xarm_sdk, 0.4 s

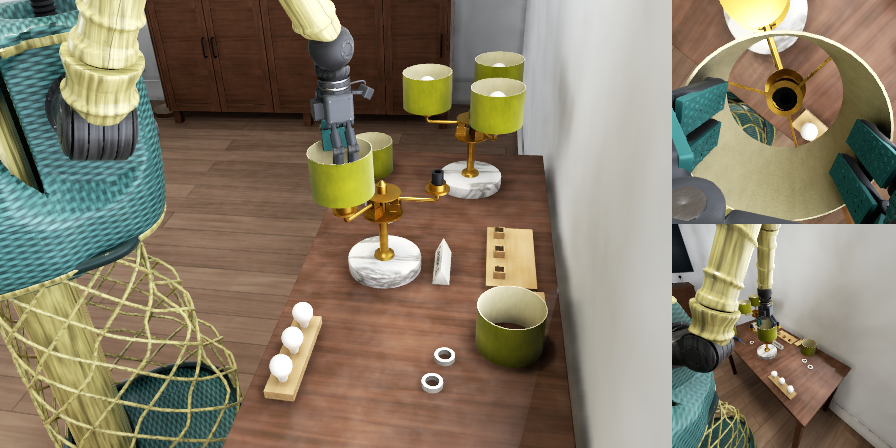R 508 -307 356, 0 -1 -100, -25 -97 1, 98. Base. Camera 0 -1370 937, 35 77 -53, 89 -46 -7
arm.set_servo_cartesian([507.8, -306.6, 356.1, 179.4, -0.2, -14.2])
arm.set_gripper_position(745)
base.move(0.0, 0.0, 0.0)

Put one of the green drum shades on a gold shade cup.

arm.set_servo_cartesian([507.6, -307.2, 360.3, 179.6, 0.0, -14.2])
arm.set_gripper_position(744)
base.move(0.1, 0.0, 0.0)
